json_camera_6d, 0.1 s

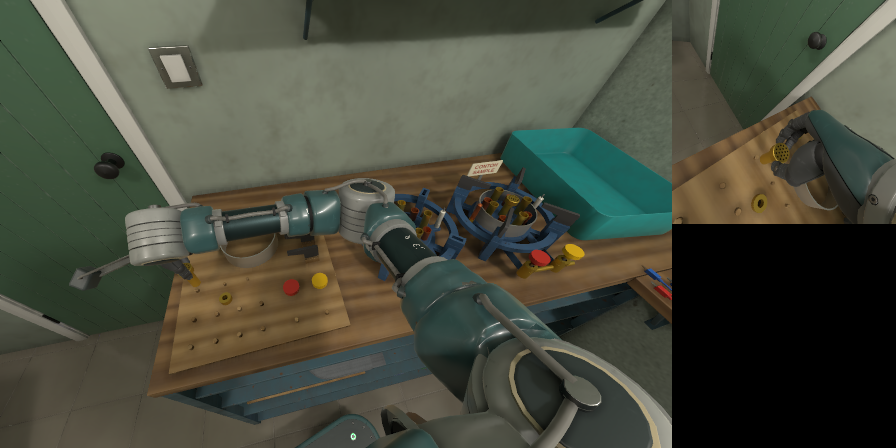R -331 97 550, 0 67 74, -65 -56 51, 24, tips 15 27 124, 24 66 125, 6 66 125, -9 41 58, -22 41 52. Base. Head -28 48. Camera 583, 0 -67 -75
{"arm": {"position": [-0.331, 0.097, 0.550], "rotation": [-0.758, 0.486, -0.435, -0.652, -0.564, 0.507], "gripper": 0.024, "thumb": [0.015, 0.027, 0.124], "index": [0.024, 0.066, 0.125], "middle": [0.006, 0.066, 0.125], "ring": [-0.009, 0.041, 0.058], "little": [-0.022, 0.041, 0.052]}, "base": [0.000, 0.000, 0.000], "head": [-0.488, 0.838]}

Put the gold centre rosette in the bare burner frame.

{"arm": {"position": [-0.293, 0.069, 0.537], "rotation": [-0.668, 0.554, -0.496, -0.744, -0.497, 0.447], "gripper": 0.009, "thumb": [0.018, 0.054, 0.115], "index": [0.022, 0.051, 0.121], "middle": [0.006, 0.053, 0.120], "ring": [-0.010, 0.041, 0.057], "little": [-0.021, 0.041, 0.051]}, "base": [0.000, 0.000, 0.000], "head": [-0.488, 0.838]}
